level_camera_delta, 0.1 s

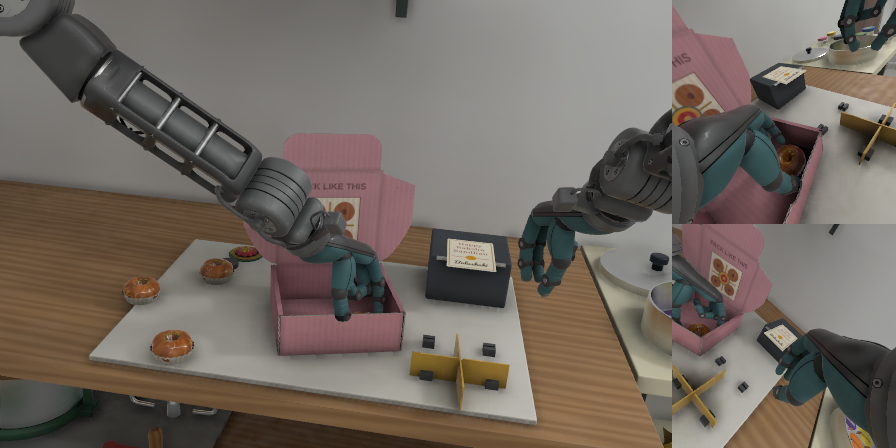R 275 368 758, -7 99 10, -17 -11 98, 16, tips 15 31 124, 24 62 125, 6 62 125, -10 40 66. L 62 458 801, 25 95 -17, -57 0 -82, 37, tips 15 -11 124, 15 -83 126, 6 -43 74, -10 -40 66. Base. Camera 497, 2 38 93, 100 -5 0

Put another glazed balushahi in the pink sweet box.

R500500500t500500500i500500500m500500500r500500499 L493463503500500500501t500501500i500500500m500500500r500500500 B500500500
